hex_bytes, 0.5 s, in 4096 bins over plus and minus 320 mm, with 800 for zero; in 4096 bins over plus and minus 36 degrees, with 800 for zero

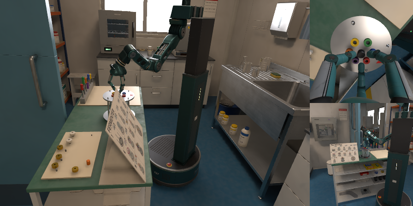R -203 453 1147, -1 100 1, 99 0 12, 32, tips 0 -24 152, 21 12 153, -21 12 152. Base. Camera 655, 2 43 90, 100 -5 0

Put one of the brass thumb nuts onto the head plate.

8117E75AF7DF7F19E4C87800800800800800800800800800800800800
